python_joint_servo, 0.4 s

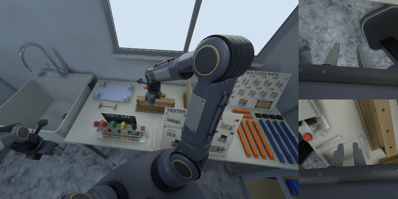R joints -21 22 -24 112 -15 48 -30, 412 -227 225, 1 1 -100, 63 -78 0, 19. L joints 34 11 21 120 -32 49 -23, 350 319 214, 0 0 -100, -50 -86 0, 36. Torso joints 592. Base. Head -25 52. Camera 40 -31 799, 56 -26 -79, -42 -91 0
right.servo_j([-0.373, 0.376, -0.419, 1.954, -0.259, 0.839, -0.525])
right.gripper.move(0.019)
left.servo_j([0.596, 0.195, 0.368, 2.098, -0.553, 0.851, -0.396])
left.gripper.move(0.036)
torso.move(0.592)
base.move(0.000, 0.000, 0.000)
head.move(-0.435, 0.909)

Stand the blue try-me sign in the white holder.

right.servo_j([-0.186, 0.342, -0.487, 1.938, -0.242, 0.814, -0.647])
left.servo_j([0.595, 0.195, 0.368, 2.098, -0.554, 0.851, -0.395])
head.move(-0.433, 0.909)
